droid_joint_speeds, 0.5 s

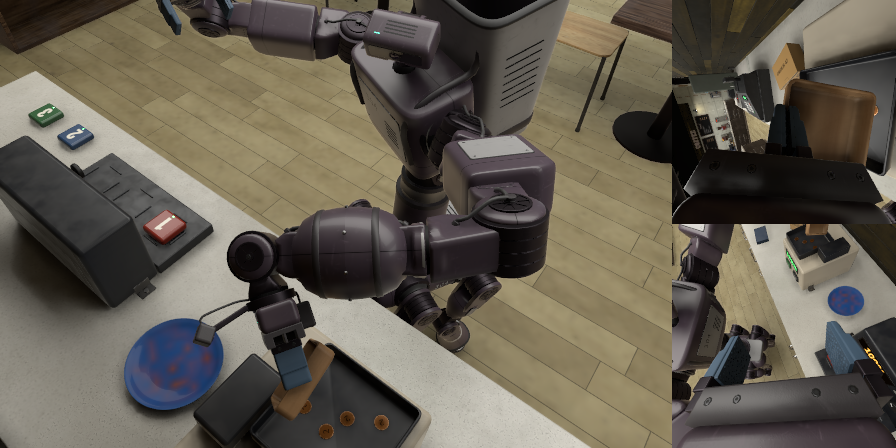R joints 98 54 -21 95 -53 89 -20, 552 -88 1401, -16 80 -57, 98 20 1, 94. L joints 132 90 -115 98 -121 106 20, 628 558 1212, 3 85 -53, -5 -53 -85, 3. Torso joints 185. Camera 699 842 1879, -27 -59 -76, -91 41 1

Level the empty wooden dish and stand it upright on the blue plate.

[0.00, 0.00, 0.00, -0.01, 0.00, 0.00, 0.00, 0.00, -0.16, -0.24, 0.27, -0.16, 0.36, -0.25, 0.59, 1.00, -0.001]
